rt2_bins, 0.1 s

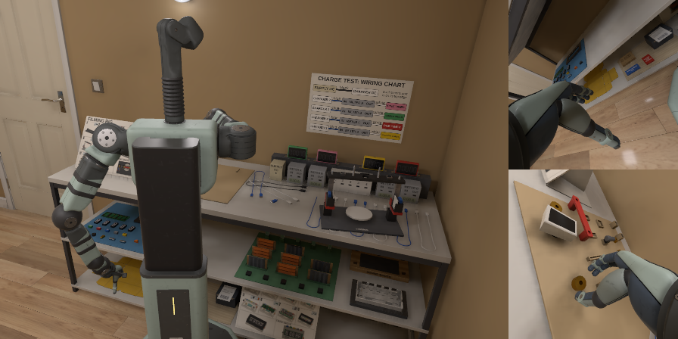R 566 65 825, 0 0 -100, 99 17 0, 42, tips 13 12 104, 20 67 105, 5 67 105, -8 34 55. L 167 304 527, 1 -2 -100, -100 0 -1, 81, tips 13 10 103, 18 -89 104, 3 -90 105, -11 -90 102. Base. Camera -1079 -199 1620, 91 -5 -40, -4 -100 3

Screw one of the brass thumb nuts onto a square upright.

0 128 127 127 128 128 128 121 128 128 128 128 128 128 128 128 128 128 128 128 128 128 128 128 128 128 0 128 128 128 128 128 128 128 128 128 128 128 128 128 128 128
